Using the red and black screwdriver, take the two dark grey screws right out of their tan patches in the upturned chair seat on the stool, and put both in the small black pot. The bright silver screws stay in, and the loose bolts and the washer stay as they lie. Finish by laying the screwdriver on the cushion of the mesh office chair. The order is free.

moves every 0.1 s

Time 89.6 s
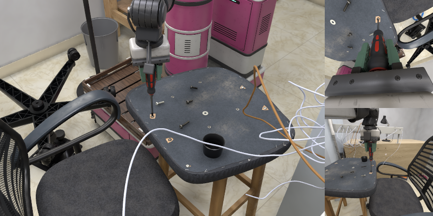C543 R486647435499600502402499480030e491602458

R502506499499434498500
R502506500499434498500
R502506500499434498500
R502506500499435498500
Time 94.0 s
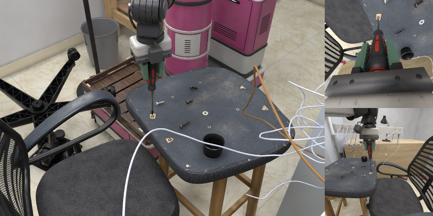C543 R487645435500600500597500525030e491600460

R500499500500545500500
R499499500500521500500
R499499501500505500500
hold
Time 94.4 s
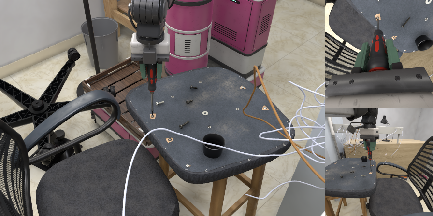C543 R487645435500600500600500495030e491600460

hold
hold
R499501501
R499503501
R499505500500499500500
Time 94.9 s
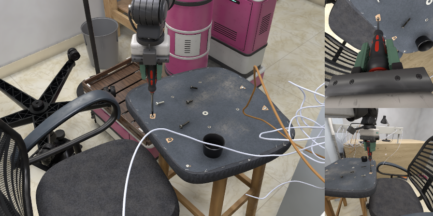C543 R487647435500600500600500496030e491601460

R499506500500491500500
R499506501500480500500
R499506501500463500500
R499506501500449500500
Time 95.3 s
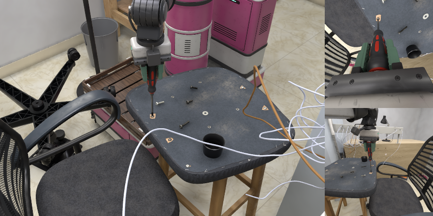C543 R487647435500600500595500530030e491602460

R498506501500440500500
R498506501500438500500
R498506500500437500500
R498506499500437500500
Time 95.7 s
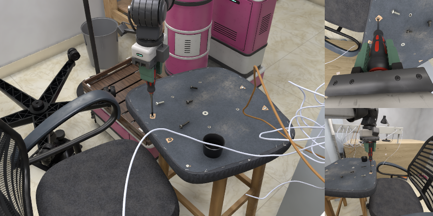C543 R487647436500600501541499591030e491602460

R498506499499437500500
R498506499499437500500
R499506499499437500500
R499506498499438499500
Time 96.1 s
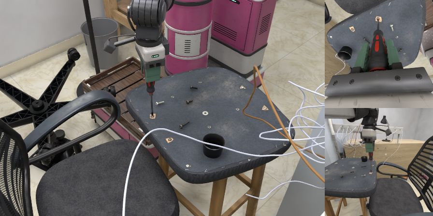C543 R487647436500600501458499591030e491601460

R499506498499438499500
R499506498499437499500
R500506498499437499500
R500506499499437499500
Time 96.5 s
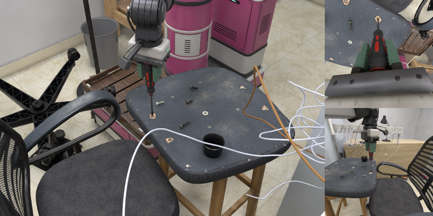C543 R486647435499600501404499529030e491601459

R500506499499437499500
R501506499499437498500
R501506499499437498500
R501506499499436498500
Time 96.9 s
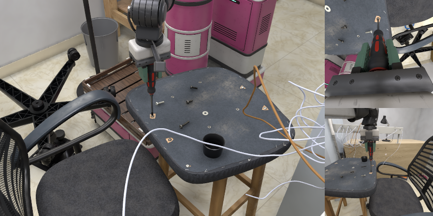C543 R486647435499600501415499447030e491601459

R501506499499435498500
R502506499500434498500
R502506500500434499500
R502506501500436498500
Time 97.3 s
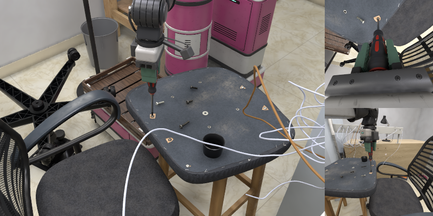C543 R487647435499600500488500401030e491601459

R501506501500437498500
R501506501500437498500
R501506501500437499500
R500506501500437499500
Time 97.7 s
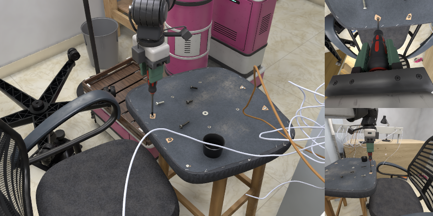C543 R487647435499600500567500426030e492601459

R500505501500441499500
R500500501500467499500
R500495501500499499500
R500493500500530499500
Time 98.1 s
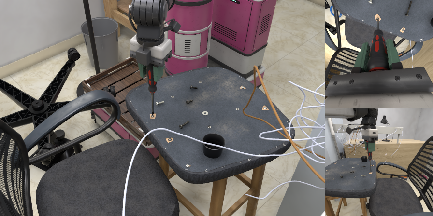C543 R487646435500600500586500449030e491601460

R499493500500549500500
R499496499500558500500
R499497500500560500500
R498498500500561500500
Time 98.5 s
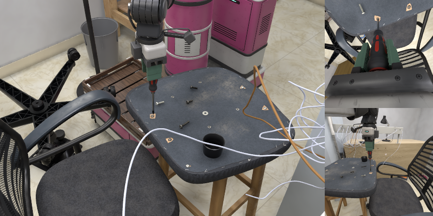C543 R487645435500600500524500403030e491600459

R498498500500561500500
R498498500500562500500
R499498500500563500500
R499498500500564500500
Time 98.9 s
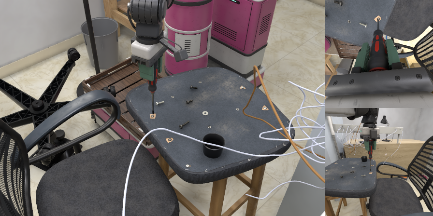C543 R487645435500600500441500419030e491600459

R498499501500564500500
R498499501500563500500
R498499501500562500500
R499498501500561500500
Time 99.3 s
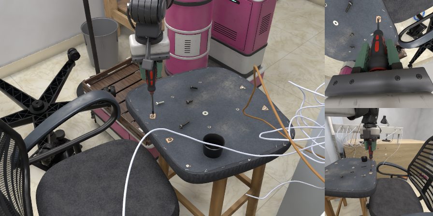C543 R487645435500600500400500493030e491600459

R499498501500561500500
R499498501500561500500
R499498501500561500500
R500499502500561500500
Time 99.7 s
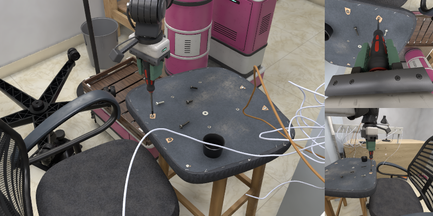C543 R487645435500600500429500571030e491600459

R500499502499561500500
R500499501499561500500
R500498501500561500500
R500498500500561500500
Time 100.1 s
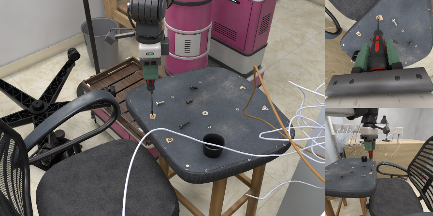C543 R487645435500600500506500600030e491600460

R500498500500561500500
R500498500500561500500
R500499501500561500500
R500499501499561500500
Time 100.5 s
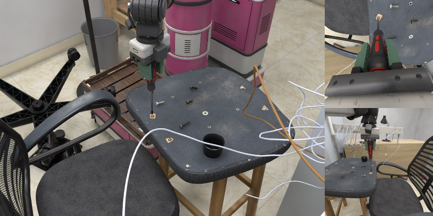C543 R487645435500600500579500561030e491600460

R500499500499561500500
R500498500500560500500
R500498500500542500500
R499498500500520500500
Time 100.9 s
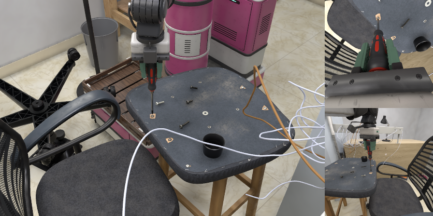C543 R487645435500600500600500500030e491600460

hold
hold
hold
R500500501
R500501501
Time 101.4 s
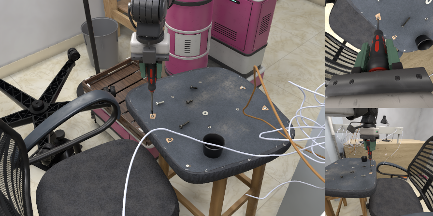C543 R487645435500600500600500495030e491600460

R500503501
R499504501500498500500
R499506501500491500500
R499506501500481500500
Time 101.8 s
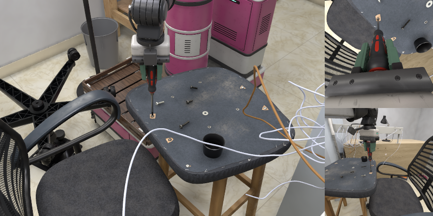C543 R487647435500600500600500503030e491601460

R499506501500464500500
R499506501500448500500
R498506500500439500500
R498506500500438500500
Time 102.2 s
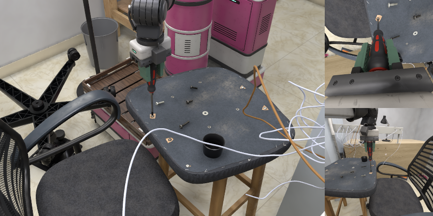C543 R487647436500600500575500566030e491601460

R498506500500438500500
R498506500500437500500
R498506499500437500500
R498506499499437500500
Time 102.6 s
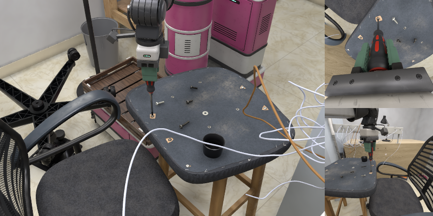C543 R487647436500600501500499600030e491601460

R499506499499437500500
R499506499499437500500
R499506498499438499500
R499506498499438499500
